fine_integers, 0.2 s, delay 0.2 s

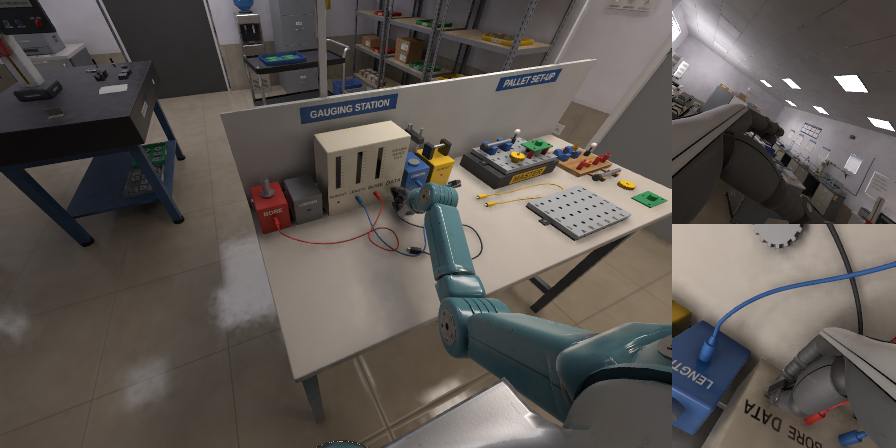R 649 -445 52, 99 -12 -7, -6 8 -99, 0, tips 12 39 124, 16 60 126, 7 45 63. L 141 417 633, 99 12 -4, 10 -92 -37, 96, tips 15 12 123, 21 -106 124, 4 -106 125. Base. Head -22 45. Camera 133 -30 543, 66 -27 -71, -38 -93 0
64895,-44531,5202,-11436,13851,-12090,0,1165,3882,12381,1554,5995,12558,683,4490,6261,14078,41720,63323,-20321,2637,-19031,9600,1513,1195,12310,2122,-10563,12425,409,-10616,12531,0,0,0,-3882,7840

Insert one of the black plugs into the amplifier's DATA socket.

65496,-44956,5280,-11409,13627,-10875,1,1769,6084,11531,1955,3783,11653,678,4494,6290,14232,41679,63324,-20329,2646,-19023,9600,1512,1192,12311,2122,-10561,12426,409,-10614,12531,4,-2,0,-3879,7840
